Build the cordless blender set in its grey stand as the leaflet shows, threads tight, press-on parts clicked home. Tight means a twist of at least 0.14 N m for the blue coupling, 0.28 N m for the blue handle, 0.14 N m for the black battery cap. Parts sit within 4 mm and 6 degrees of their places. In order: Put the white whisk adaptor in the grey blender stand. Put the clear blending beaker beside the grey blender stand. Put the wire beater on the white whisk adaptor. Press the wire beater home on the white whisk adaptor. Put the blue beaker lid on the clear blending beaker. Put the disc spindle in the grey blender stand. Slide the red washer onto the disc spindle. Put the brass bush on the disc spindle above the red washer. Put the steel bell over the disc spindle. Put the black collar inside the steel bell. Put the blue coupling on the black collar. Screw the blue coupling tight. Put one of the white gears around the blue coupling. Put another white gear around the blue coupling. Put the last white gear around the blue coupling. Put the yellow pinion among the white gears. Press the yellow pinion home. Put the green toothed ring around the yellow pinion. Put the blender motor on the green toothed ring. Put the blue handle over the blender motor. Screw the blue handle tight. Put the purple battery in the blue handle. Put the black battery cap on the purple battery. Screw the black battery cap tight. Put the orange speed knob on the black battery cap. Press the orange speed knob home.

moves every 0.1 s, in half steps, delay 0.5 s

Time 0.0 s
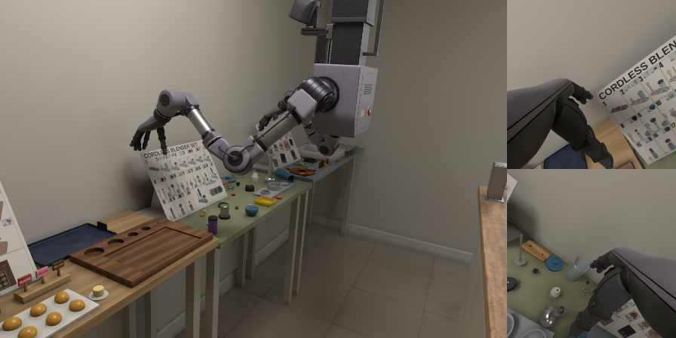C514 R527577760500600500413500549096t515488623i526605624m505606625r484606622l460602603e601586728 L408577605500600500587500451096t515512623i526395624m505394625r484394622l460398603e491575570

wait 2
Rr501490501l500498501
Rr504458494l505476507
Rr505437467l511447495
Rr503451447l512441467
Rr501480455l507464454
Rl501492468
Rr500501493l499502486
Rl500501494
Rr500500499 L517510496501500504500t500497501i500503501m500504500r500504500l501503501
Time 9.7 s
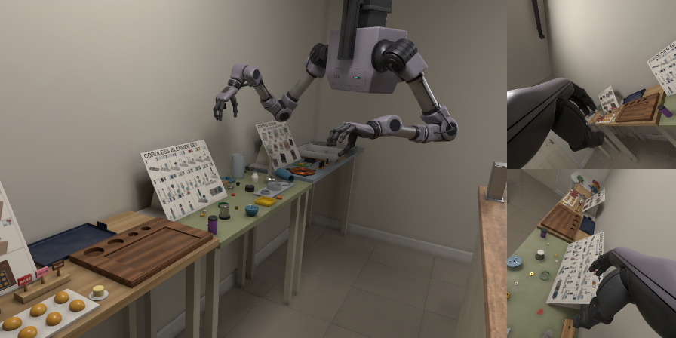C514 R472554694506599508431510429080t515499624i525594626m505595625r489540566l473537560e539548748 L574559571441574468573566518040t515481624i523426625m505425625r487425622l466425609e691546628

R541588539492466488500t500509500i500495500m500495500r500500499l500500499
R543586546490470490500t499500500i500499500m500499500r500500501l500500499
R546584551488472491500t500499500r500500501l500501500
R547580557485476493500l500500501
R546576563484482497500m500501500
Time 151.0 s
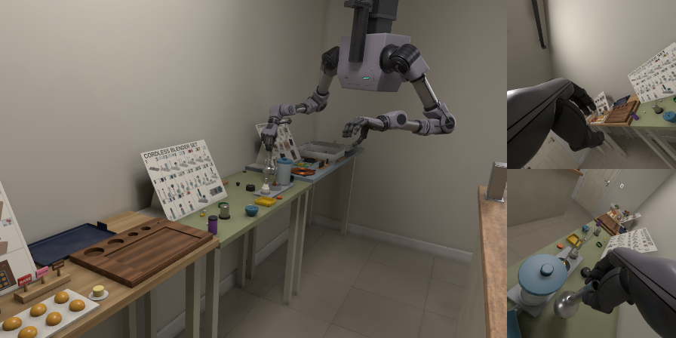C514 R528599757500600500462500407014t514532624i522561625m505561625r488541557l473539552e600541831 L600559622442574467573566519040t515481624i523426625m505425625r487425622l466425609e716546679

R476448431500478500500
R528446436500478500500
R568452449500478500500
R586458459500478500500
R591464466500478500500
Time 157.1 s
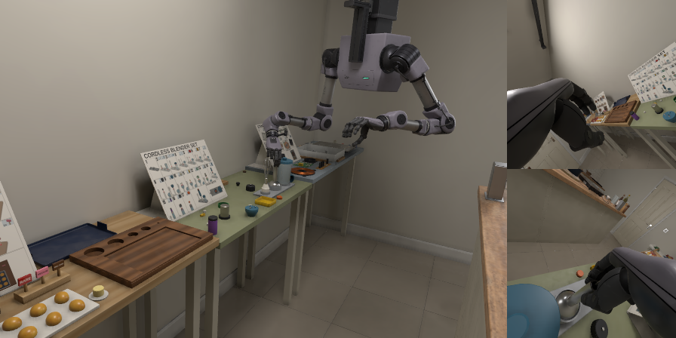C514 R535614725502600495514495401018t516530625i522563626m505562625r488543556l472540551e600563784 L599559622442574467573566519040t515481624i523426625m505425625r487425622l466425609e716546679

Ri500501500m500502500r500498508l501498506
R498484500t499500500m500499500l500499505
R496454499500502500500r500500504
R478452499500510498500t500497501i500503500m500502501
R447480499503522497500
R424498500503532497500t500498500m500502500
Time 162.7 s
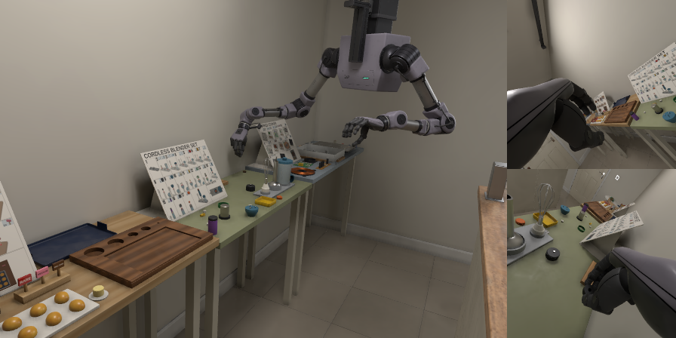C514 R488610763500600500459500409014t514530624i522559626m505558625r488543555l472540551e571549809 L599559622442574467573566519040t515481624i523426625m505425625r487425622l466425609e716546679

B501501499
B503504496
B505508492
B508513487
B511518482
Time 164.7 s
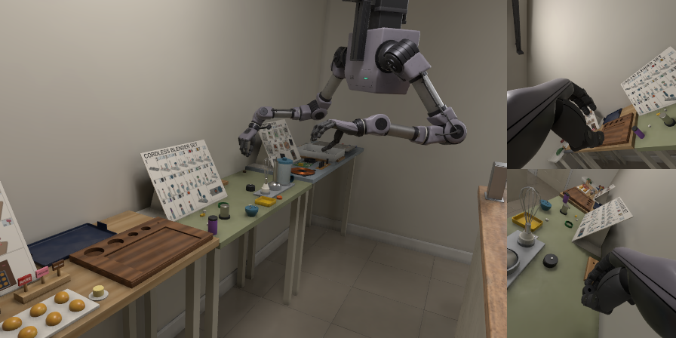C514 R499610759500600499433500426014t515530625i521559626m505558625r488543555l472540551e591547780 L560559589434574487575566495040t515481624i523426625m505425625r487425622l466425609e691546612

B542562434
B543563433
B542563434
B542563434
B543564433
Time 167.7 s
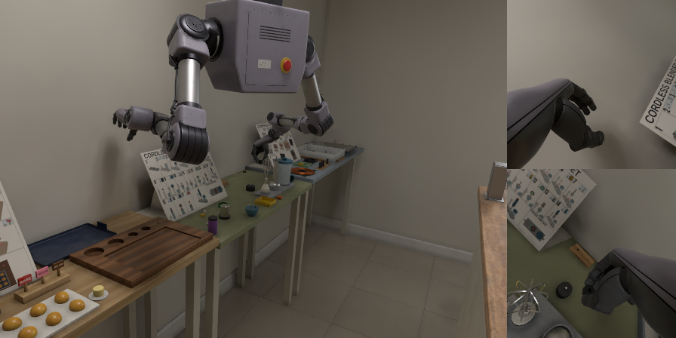C514 R514610723500600500404500529015t515530625i522559625m505559625r488543555l472540551e572548647 L388559595460574554528566430040t515481624i523426625m505425625r487425622l466425609e461546486

hold
hold
R518486500t503517495i499487495m500496498
R538470502500498500500
R556456504500496500500
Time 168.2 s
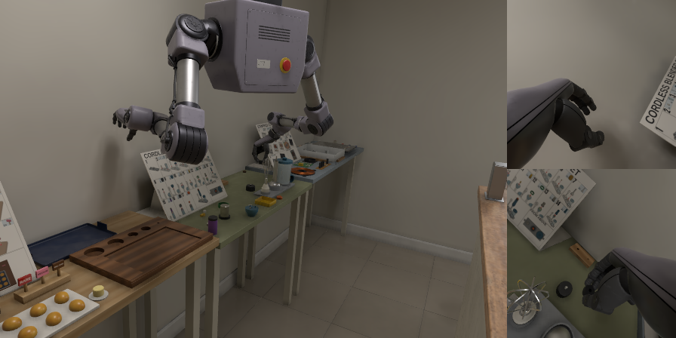C514 R515610723500600500404500529015t513530624i521559625m505560626r488543555l472540551e572548647 L388559595460574554527566430040t515481624i523426625m505425625r487425622l466425609e460546487

R561452503500496500500
R559454500500496500500t504518494i499486495
R553462501500496502500t504520493i499485494m500495498
R541476500498496502500t504521493i499484494m500494498
R531490500
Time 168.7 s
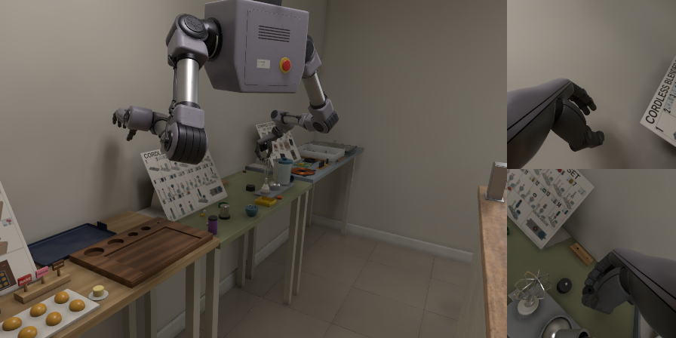C514 R520606724500600500404501528014t514530625i521559626m505559625r488543555l472540551e577544647 L388559595460574554528566430040t515481624i523426625m505425625r487425622l466425609e460546486

R516498499t503518495i499485495m500496499
R506500499500500500500t503514496i499487495m500498499
hold
Rt503515496
hold
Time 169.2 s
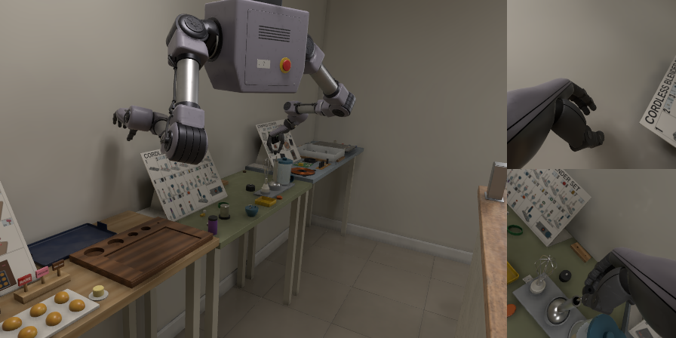C514 R534596724500600499403500525014t514530624i522559626m505558625r488543555l472540551e594527652 L388559595460574554527566430040t515481624i523426625m505425625r487425622l466425609e459546486

R500502500
R498506500
R498508500
R500508500
R500506500
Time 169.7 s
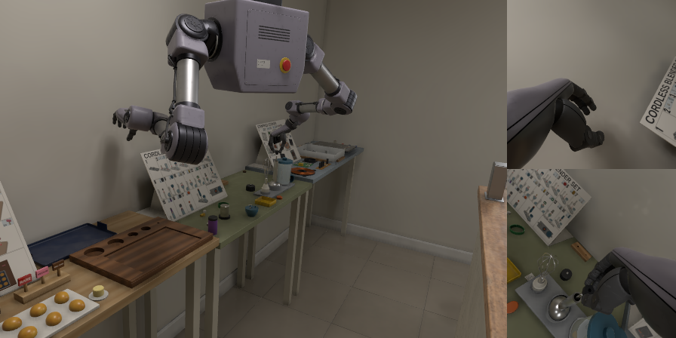C514 R535596724500600499403500525015t514529625i521559626m505559625r488543555l472540551e596525652 L388559595460574554527566430040t515481624i523426625m505425625r487425622l466425609e460546486

R500504500
R500504500
R500504500
R500504500
R500504500
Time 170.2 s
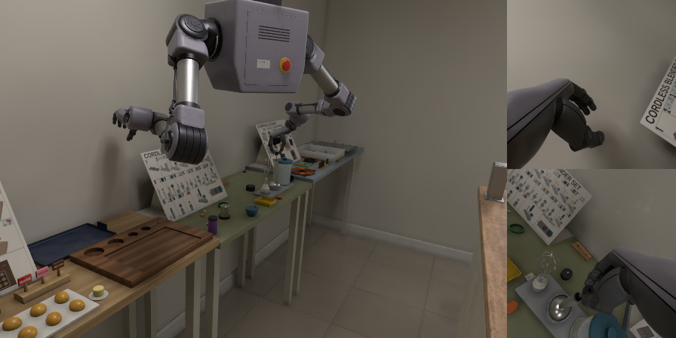C514 R535598724500600499403500525015t514529625i521559626m505559625r488543555l472540551e595527652 L388559595460574554528566430040t515481624i523426625m505425625r487425622l466425609e460546487

R500506500
R500508500
R500510500
R500510500
R500510500
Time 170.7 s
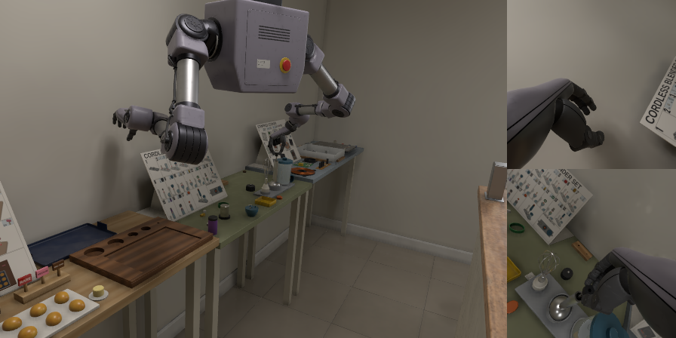C514 R535599724500600499403500525015t514529625i521559626m505559625r488543555l472540551e594528651 L388559595460574554528566430040t515481624i523426625m505425625r487425622l466425609e460546487

R500510500
R500510500
R500510500
R500510500
R500510500
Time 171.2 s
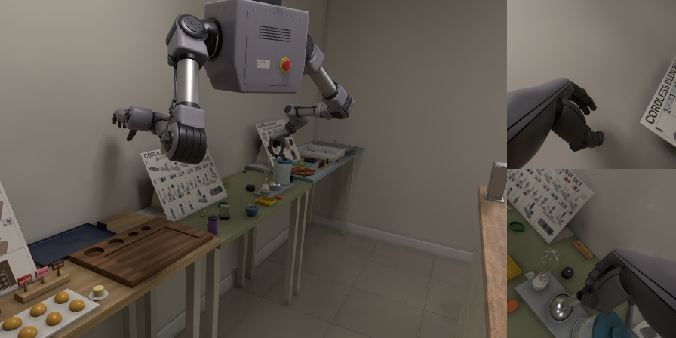C514 R535601724500600499403500525015t514529625i521559626m505559625r488543555l472540551e593530651 L388559595460574554528566430040t515481624i523426625m505425625r487425622l466425609e460546487

R500510500
R500510500
R500510500
R500510500
R500508500
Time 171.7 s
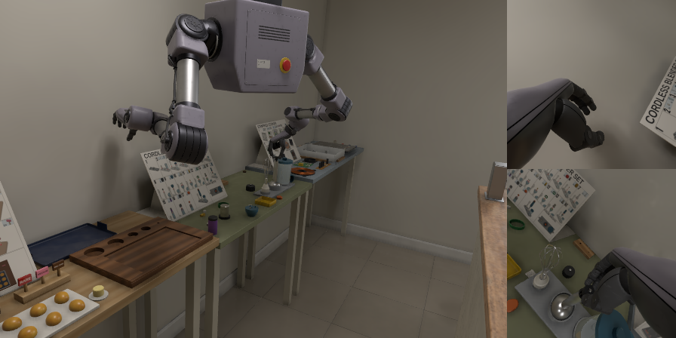C514 R535604724500600499403500525015t514529625i521559626m505559625r488543555l472540551e591532650 L388559595460574554528566430040t515481624i523426625m505425625r487425622l466425609e460546487

R500506500
hold
hold
hold
Rt501508498i500494498m500499500
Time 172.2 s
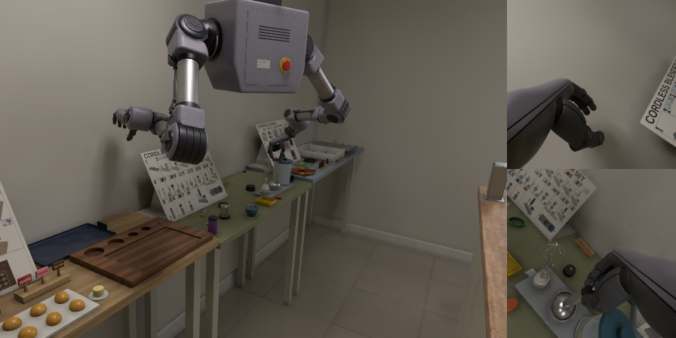C514 R535606724500600499403500525015t514529625i521559626m505559625r488543555l472540551e589534650 L388559595460574554528566430040t515481624i523426625m505425625r487425622l466425609e460546487

Rt499500500i500499500m500499500
Rt500499500i500501500m500501500
hold
Rt501500500i500501500m500502500
Rt500499500i500501500
Rt500495500i500505500m500505500r500500501
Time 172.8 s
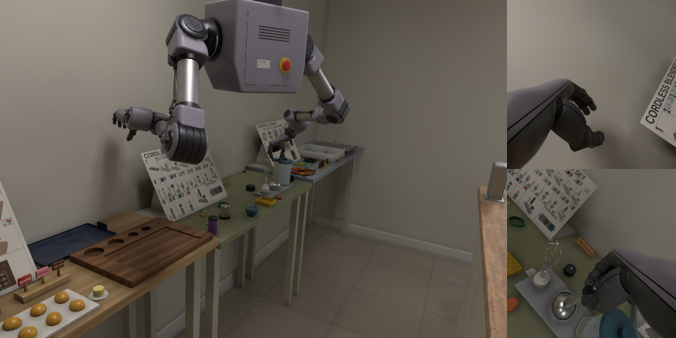C514 R535607724500600499403500525016t514529625i522559626m505559626r488543555l472540551e589534649 L388559595460574554528566430040t515481624i523426625m505425625r487425622l466425609e460546487

Rt500494499i501509499m500508499r500498505l500499504
Rt501497500i501507500m500507500r500497506l501497505
Rt501501500m500504500r500498507l501498506
Rr500499505l500499505
Rt500502500r500500504
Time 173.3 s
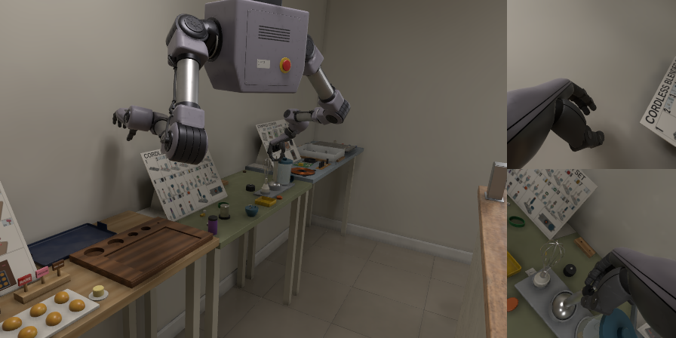C514 R535607724500600499403500525020t514526625i522561626m505561626r488543555l472540551e589534649 L388559595460574554528566430040t515481624i523426625m505425625r487425622l466425609e460546487

R500484500
R500452500
R497430485t500498500i500502500m500503500
R487426456500498500500t500494500i501506500m500506500
R475442427500492500500t500491500i501509500m500509500
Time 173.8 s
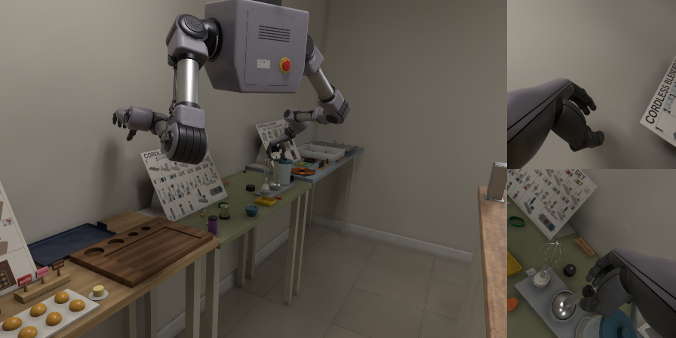C514 R535607724500600499403500525031t515524625i522569626m505569625r489540564l473537558e589534649 L388559595460574554528566430040t515481624i523426625m505425625r487425622l466425609e460546487

R469464407500482502500t500489500i501510500m500510500
R466482399500474502500t500489500i501510500m500511500
R465494396498472502500t500489500i501511500m500511500
R464498398498472502500t500491500i501508500m500508500
R466500399500472500500
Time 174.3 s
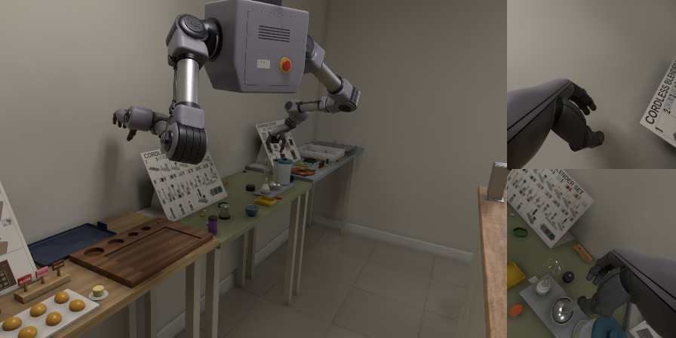C514 R532592716501600500403501523041t515519625i523575626m505575625r489540566l473538559e602516651 L388559595460574554527566430040t515481624i523426625m505425625r487425622l466425609e459546486

R467500397500472500500m500502500
R466502399498472502500
R464500398498472502500
R466500401500472500500
R466500401500472500500
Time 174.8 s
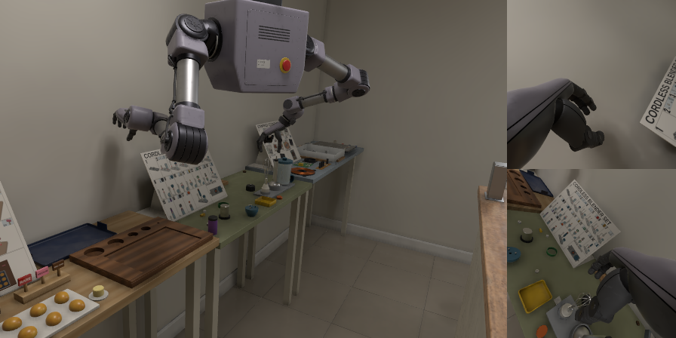C514 R523589691500600500400500500070t515504625i524589626m505589625r489540566l473538559e607506652 L388559595460574554528566430040t515481624i523426625m505425625r487425622l466425609e460546487

R466500401500474500500
R466506401500474500500
R467520403498472500500
R471542416498474500500
R477570436498480498500
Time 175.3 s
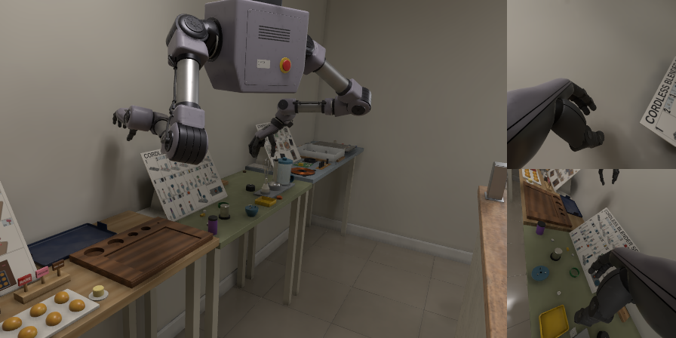C514 R515589664500600501403500475072t515503625i524590626m505590625r489540566l473538559e607523635 L388559595460574554528566430040t515481624i523426625m505425625r487425622l466425609e460546487

R486592458498486498500
R493602476
R500600492
R500596498
R500586498
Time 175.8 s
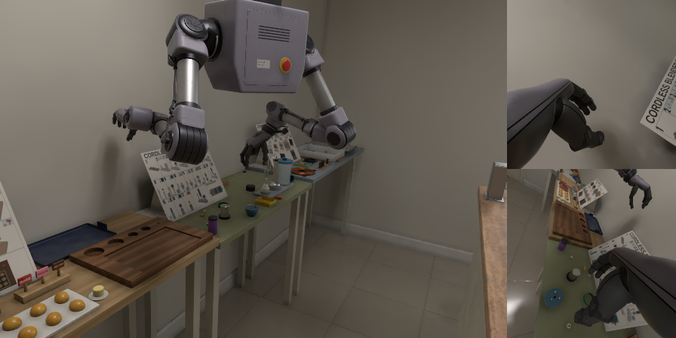C514 R506596640499600501412499453072t515503625i524590626m505590625r489540566l473538559e583551597 L388559595460574554528566430040t515481624i523426625m505425625r487425622l466425609e460546487

R500566498
R502542500
R502520500
hold
hold
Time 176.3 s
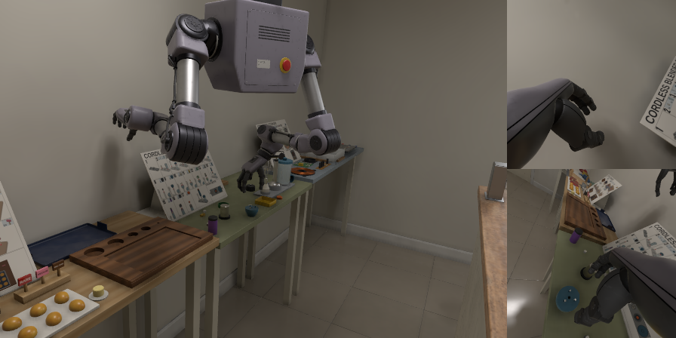C514 R505624635500600499414500449072t515503625i524590626m505590625r489540566l473538559e565556585 L388559595460574554528566430040t515481624i523426625m505425625r487425622l466425609e460546487

hold
R501516494
R504534491
R504542491
R503540495m500498500
R502534498t500503500i500497500m500495500
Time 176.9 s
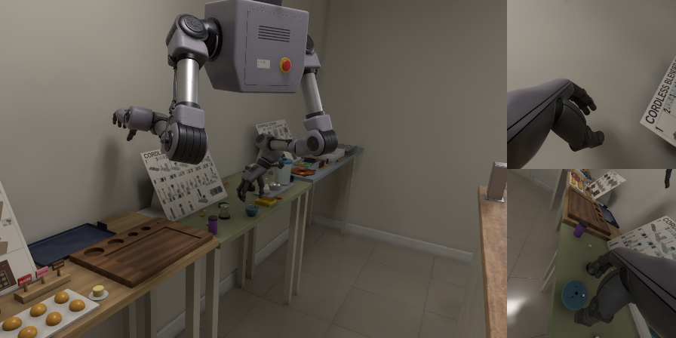C514 R505630635500600500414500449072t515503625i524590626m505590625r489540566l473538559e564557585 L388559595460574554528566430040t515481624i523426625m505425625r487425622l466425609e460546487

R500524498m500495500
R500512500t500503500m500495500
Rt500503500i500497500m500495500
Rt500503500m500495500
Rt500503500i500497500m500495500
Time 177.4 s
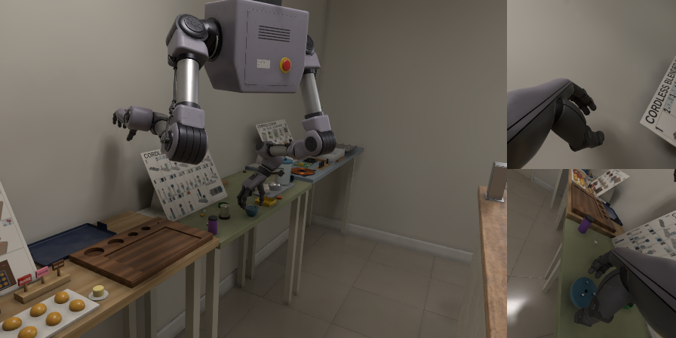C514 R506639633500600500414500449072t515503625i524590626m505589625r489540566l473538559e562557585 L388559595460574554528566430040t515481624i523426625m505425625r487425622l466425609e460546487

Rt500503500i500497500m500495500
Rt500503500i500496500m500495500
Rt500503500m500495500
Rt500499500i500496500m500500499
Ri500495500
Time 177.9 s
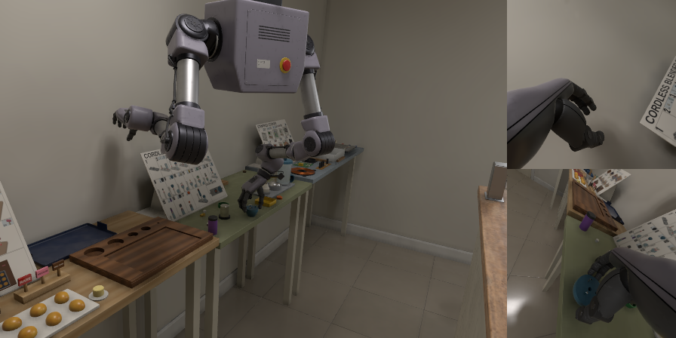C514 R506641633500600500414500449060t515508625i524585626m505581625r489540566l473538559e562558586 L388559595460574554528566430040t515481624i523426625m505425625r487425622l466425609e460546487

Ri499494500
Ri499494499
Rt500505500i500497499m500498500
R500496500t501516499i500494499m500494499r500500498l500500498
R500468500t502525497i499490498m500490498r500500497
R500436500t502525497i499488498m500490498r500500497l500500497
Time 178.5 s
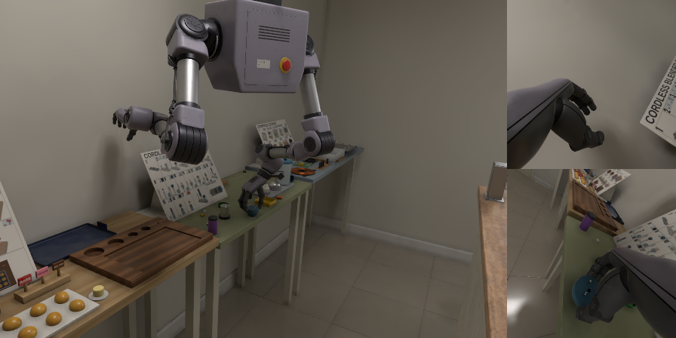C514 R506641633500600500414500449055t515508625i523578626m505578625r489540566l473538559e562558586 L388559595460574554528566430040t515481624i523426625m505425625r487425622l466425609e460546487

R502410500t502526496i499485497m500487497r500500497
R503398505r500500497l500500498
R516398522r500500497l500500498
R530410541r500501497l500500498
R546428561
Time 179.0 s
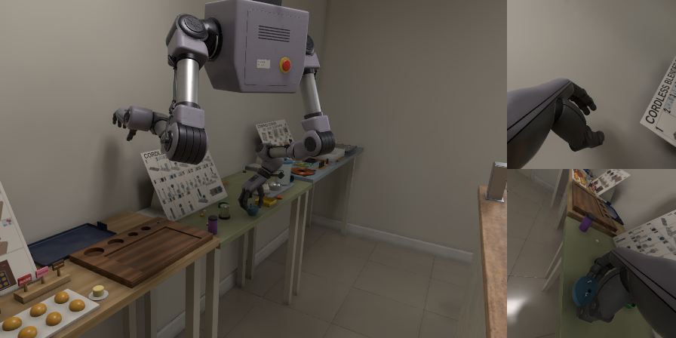C514 R506638633500600500414500449051t515510625i523576625m505576625r489540564l473538558e562557585 L388559595460574554527566430040t515481624i523426625m505425625r487425622l466425609e460546487

R556446573r500501498l500501498
R564462583
R565472587r500501498
R565478587l500501499
R563480589
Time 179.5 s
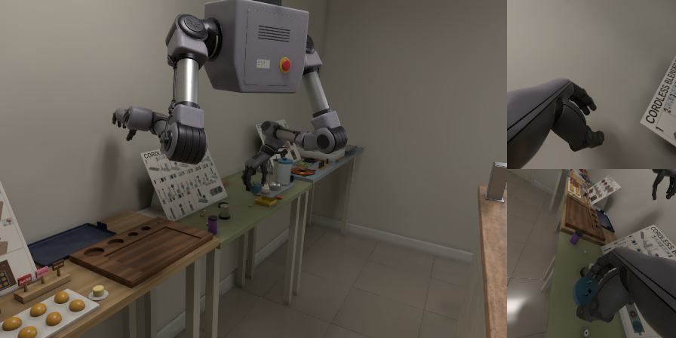C514 R509613637500600501414500449050t515511625i523575625m505575625r489540559l473538554e575553588 L388559595460574554527566430040t515481624i523426625m505425625r487425622l466425609e459546486

R554480593
R542478601
R529478606
R518480606
R508480608
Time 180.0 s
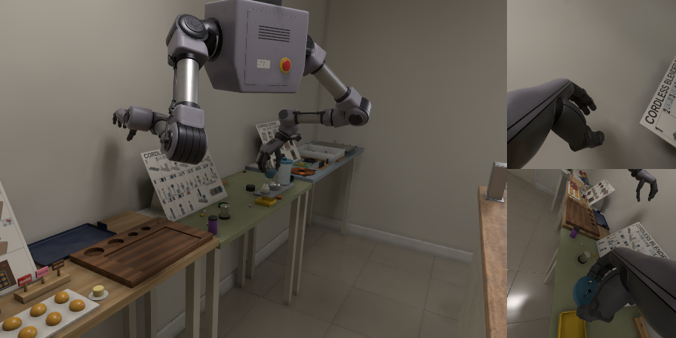C514 R527603660500600500414500449050t515511625i523575625m505575625r488542556l473539552e608521635 L388559595460574554527566430040t515481624i523426625m505425625r487425622l466425609e459546486

R499480608
R495480609
R493482609502500498500
R494486603
R495494593
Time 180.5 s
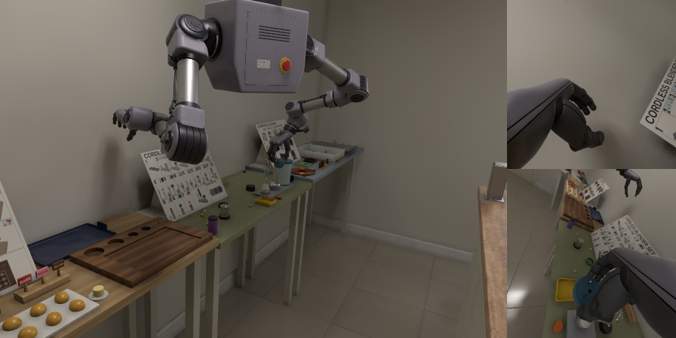C514 R536598685500600500414500449050t515511625i523575625m505575625r488542556l472539551e606512649 L388559595460574554527566430040t515481624i523426625m505425625r487425622l466425609e460546486

R496512567
R496528540
R499524516
hold
hold
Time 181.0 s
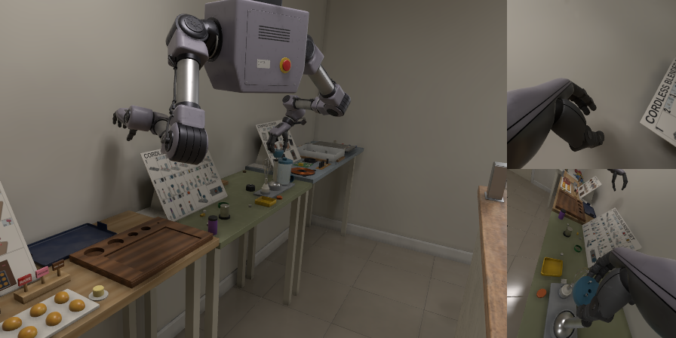C514 R535592713499600500414499449050t515511625i523575625m505575625r488542556l472539551e588529657 L388559595460574554528566430040t515481624i523426625m505425625r487425622l466425609e460546487

hold
hold
hold
R500502500
R500506500
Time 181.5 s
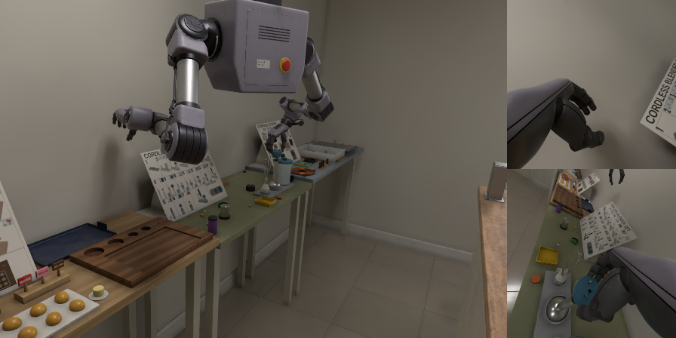C514 R534596724499600500414500449050t515511625i523575625m505575625r488542556l472539551e574534663 L388559595460574554528566430040t515481624i523426625m505425625r487425622l466425609e460546487

R500508498
R500508498
R500506500
R500504502
R500504500
R500504500
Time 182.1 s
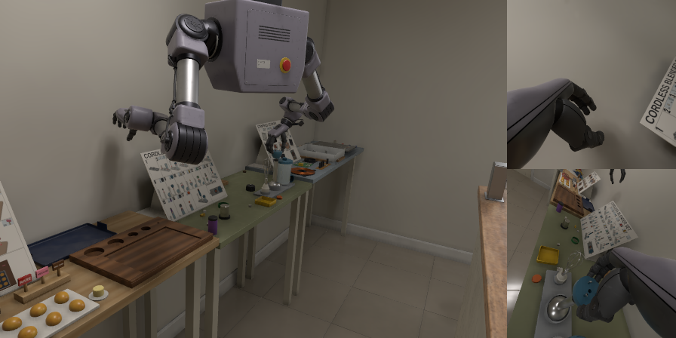C514 R534597723500600501414500449050t515511625i523575625m505575625r488542556l472539551e574535662 L388559595460574554528566430040t515481624i523426625m505425625r487425622l466425609e460546487

R500504500
R500504500
R500506500
R500508500
R500508500
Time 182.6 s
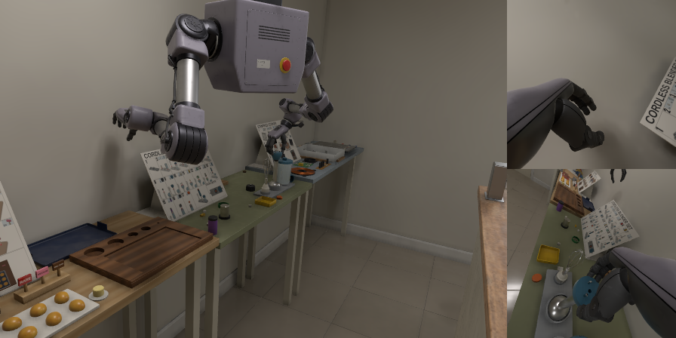C514 R534598723500600501414500449050t515511625i523575625m505575625r488542556l472539551e573535662 L388559595460574554527566430040t515481624i523426625m505425625r487425622l466425609e460546487

R500508500
R500510500
R500510500
R500508500
R500508500
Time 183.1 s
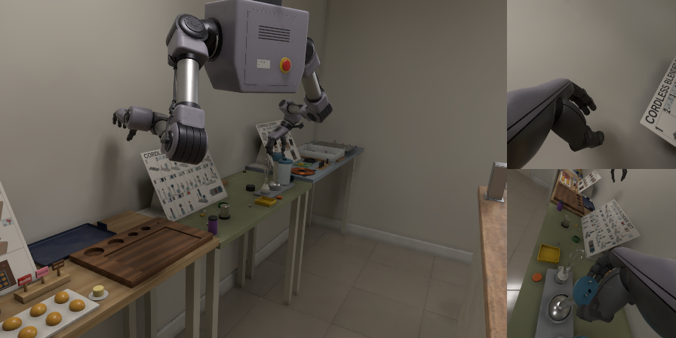C514 R534600723500600501414500449050t515511625i523575625m505575625r488542556l472539551e572536662 L388559595460574554528566430040t515481624i523426625m505425625r487425622l466425609e460546487

R500508500
R500508500
R500508500
R500508500
hold
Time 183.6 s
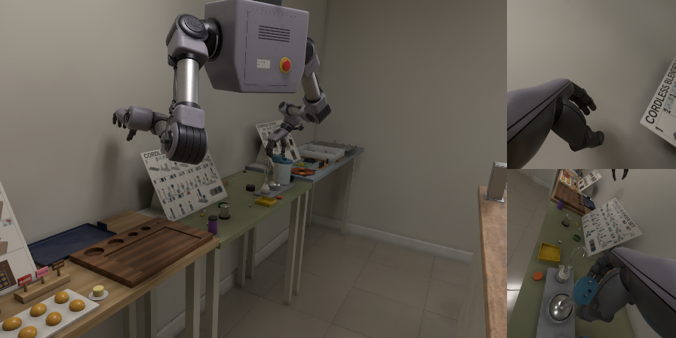C514 R534602723500600501414500449050t515511625i523575625m505575625r488542556l472539551e571537662 L388559595460574554528566430040t515481624i523426625m505425625r487425622l466425609e460546487

hold
hold
R500504500t503531494i499484497m500485495r500501500l500501499
R500508498500506500500t504542488i498478495m500480493
R500508498500544500500t504544487m500479492
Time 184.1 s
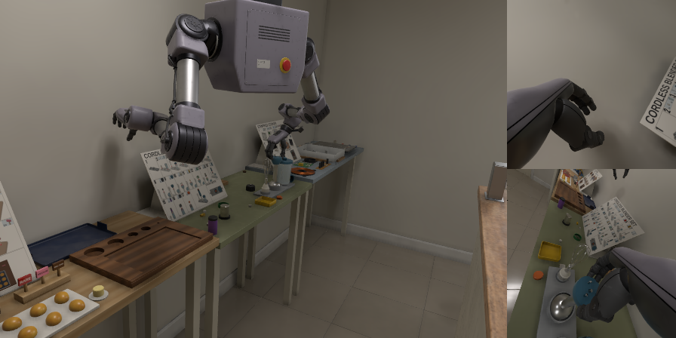C514 R534605723500600501414500449050t515511625i523575625m505575625r488542556l472539551e570537662 L388559595460574554528566430040t515481624i523426625m505425625r487425622l466425609e460546487

R500508500500584500500i498478494
R500508498500602500500i498477494
R502508500500608500500
R502508500500602502500
R502508498502596502500
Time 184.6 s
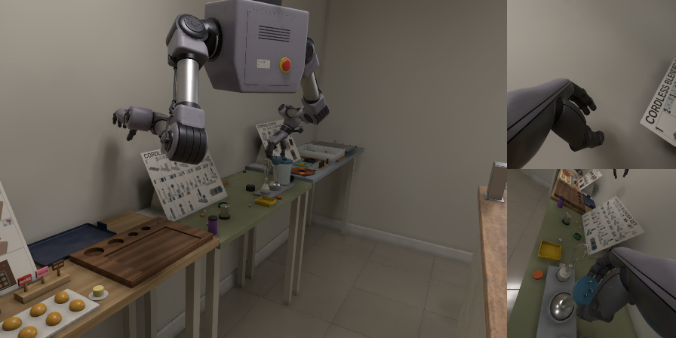C514 R534605723500600501413501450049t515511625i523575625m505575625r488543556l472540551e570538662 L388559595460574554527566430040t515481624i523426625m505425625r487425622l466425609e460546487

R502508498502592502500
R502506498502592500500
R502506498502596500500
R502508498502604500500
R502508498500608500500
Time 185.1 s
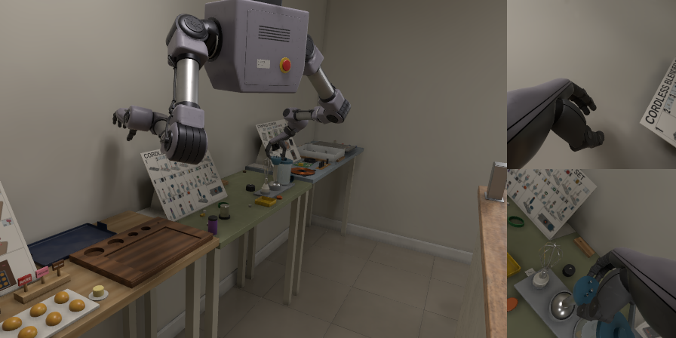C514 R534605724501600500406502534049t515511624i523575625m505575624r488543556l472540551e590534648 L388559595460574554528566430040t515481624i523426625m505425625r487425622l466425609e459546486

R503506497500612498500
R505506497500610498500
R505508497500610498500
R503508497498610498500
R501506494498610498500
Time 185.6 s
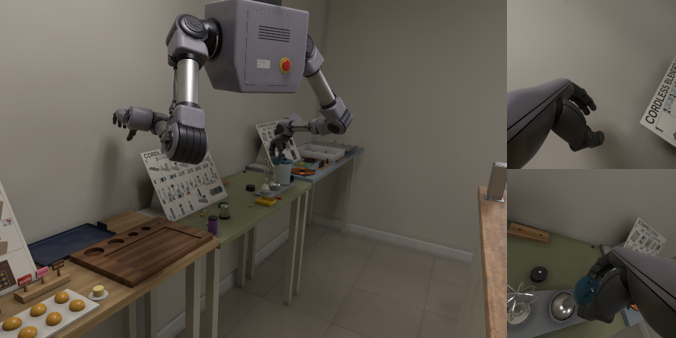C514 R535605725500600500465500594049t514511624i523575625m505575624r488543556l472540551e587545633 L388559595460574554528566430040t515481624i523426625m505425625r487425622l466425609e460546487

R504506493498608498500
R502506492498610498500
R501506494498592498500
R499506494498552498500
Rt506543487
